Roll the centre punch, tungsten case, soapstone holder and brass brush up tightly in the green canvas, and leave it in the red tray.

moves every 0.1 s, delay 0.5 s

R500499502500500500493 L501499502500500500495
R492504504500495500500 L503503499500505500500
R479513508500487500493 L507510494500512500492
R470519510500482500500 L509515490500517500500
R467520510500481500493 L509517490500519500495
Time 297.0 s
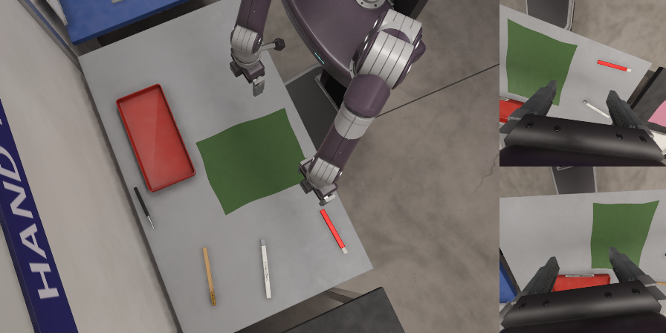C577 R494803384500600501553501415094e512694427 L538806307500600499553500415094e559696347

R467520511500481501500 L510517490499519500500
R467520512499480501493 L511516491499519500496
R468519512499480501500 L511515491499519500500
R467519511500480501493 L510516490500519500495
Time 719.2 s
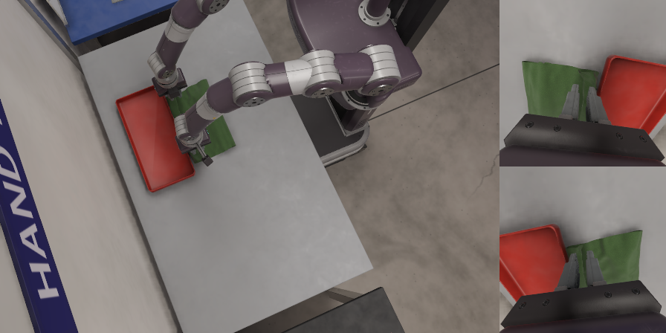C577 R433856392500600500592500539018e471744417 L451854346499600500408499461018e497742356

R522501546 L540502542
R521501544 L540503541501500500514
R514500529 L540503541501500500500
L537503538
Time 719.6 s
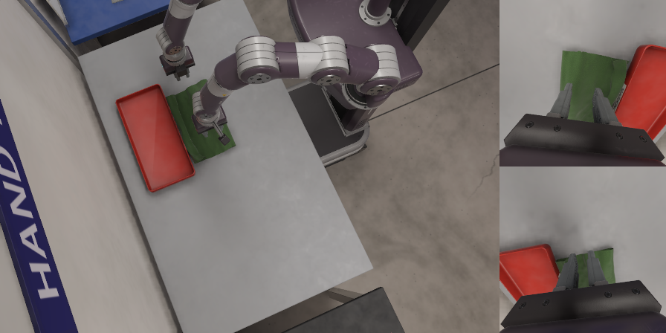C577 R440848409499600500592501539021e472731426 L466847362499600499408499461041e501730365

L524502524
L510500509
hold
hold
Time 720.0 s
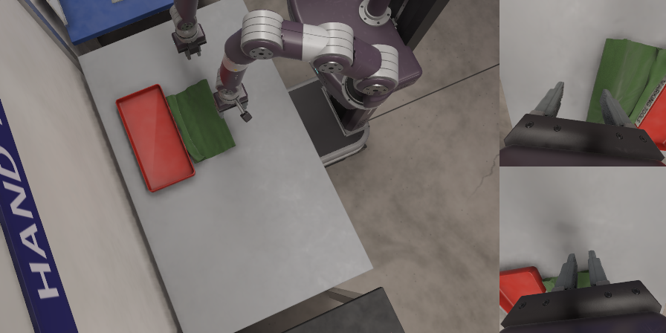C577 R448849428499600500592501539024e472726436 L481848379499600499408499461070e504725377

B501500500
B508500500
B522500499
B537499499
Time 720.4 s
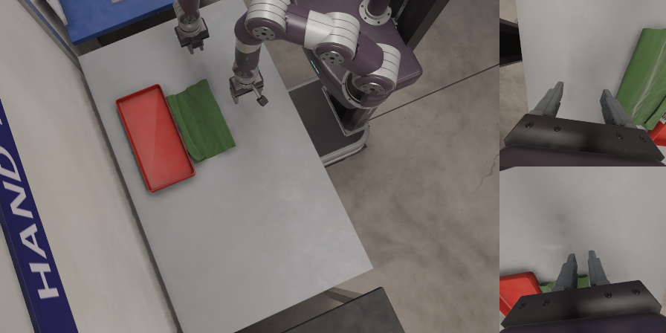C577 R449849431500600500592500539024e472726438 L491849390499600500408499461070e506724386

B547499499
R496502498500499499500 L496502498 B551499499
B548499499
R503498500500500500500 B539499499
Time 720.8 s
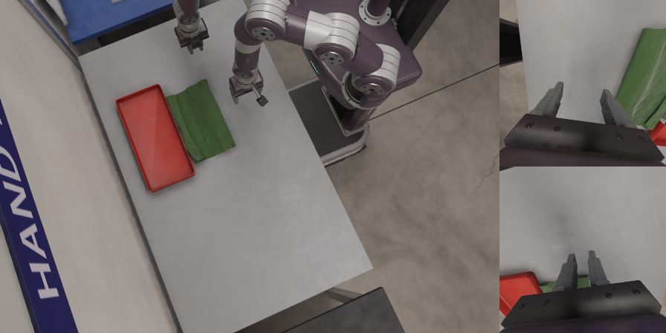C577 R449849430499600500592500539024e471726437 L491849389499600500408499461070e505724386

B525499500
hold
L505498501
R503498501
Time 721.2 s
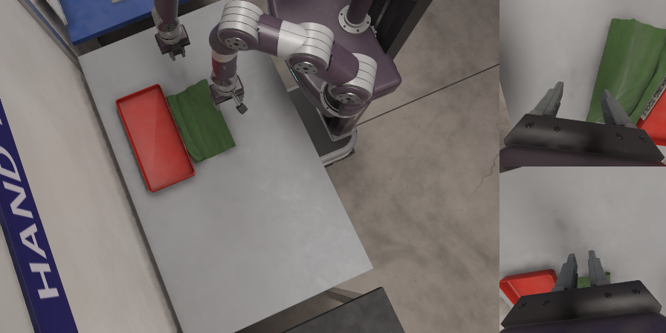C577 R432849424500600500592500539024e455726431 L473849383500600500408500461070e488724379

hold
hold
hold
hold
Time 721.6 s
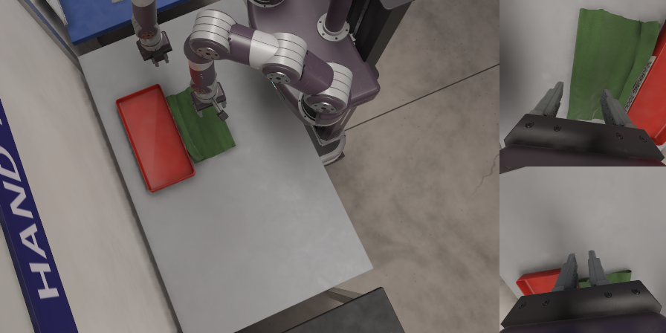C577 R421849419500600500592499539024e444725427 L462850378500600500408500461070e478724376

hold
hold
hold
L501512501500499500500
